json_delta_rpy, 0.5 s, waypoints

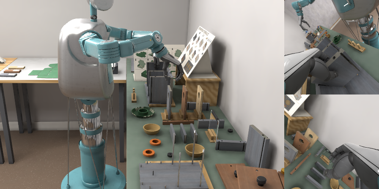R 462 -311 304, 0 0 -100, 100 1 0, 35, tips 15 21 125, 22 72 125, 4 72 125. L 439 300 187, 4 1 -100, 2 100 1, 13, tips 15 -33 124, 21 -61 125, 3 -61 125. Base. Camera 238 -1794 788, 5 93 -36, 100 -4 2

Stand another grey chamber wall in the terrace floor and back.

{"right": {"position": {"x": 0.0, "y": -0.3, "z": -0.1}, "thumb": {"thumb_x": -0.1, "thumb_y": 0.1, "thumb_z": 0.0}, "index": {"index_x": 0.0, "index_y": 0.1, "index_z": 0.0}, "middle": {"middle_x": 0.0, "middle_y": 0.1, "middle_z": 0.0}}, "left": {"position": {"x": 6.5, "y": 0.0, "z": -11.3}, "rotation": {"roll": 0.0, "pitch": 1.1, "yaw": 0.2}, "grip": 0.00, "thumb": {"thumb_x": 0.8, "thumb_y": -17.9, "thumb_z": -6.1}, "index": {"index_x": -0.9, "index_y": 10.5, "index_z": -3.7}, "middle": {"middle_x": 0.7, "middle_y": 7.0, "middle_z": -3.0}}, "base": {"forward": 0.0, "left": -0.2, "turn_left": 0.0}}
